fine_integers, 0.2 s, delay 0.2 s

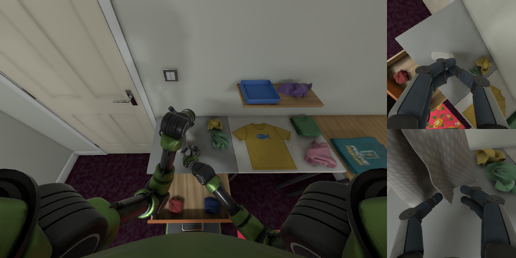R 470 17 918, 86 1 -52, 1 -100 0, 33, tips 0 -26 145, 12 25 146, -12 25 146. L 494 54 1140, 38 18 -91, 75 -64 19, 0, tips 0 2 143, 12 0 145, -12 0 145. Base. Head 0 55. Camera 105 0 1668, 57 0 -82, 0 -100 0
47031,1680,91800,-27289,-160,-15367,3347,0,-2581,14532,1152,2466,14643,-1151,2486,14650,49369,5372,113960,27564,13344,6766,0,0,195,14326,1151,-11,14471,-1152,-35,14461,0,0,0,-15,9593

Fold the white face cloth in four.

47665,1746,91639,-27286,-162,-15362,3267,0,-2345,14535,1152,2234,14648,-1152,2255,14654,49349,5345,113969,27564,13346,6769,0,0,-2226,12666,1151,1940,13283,-1151,1966,13248,9,-1,1,-18,9594
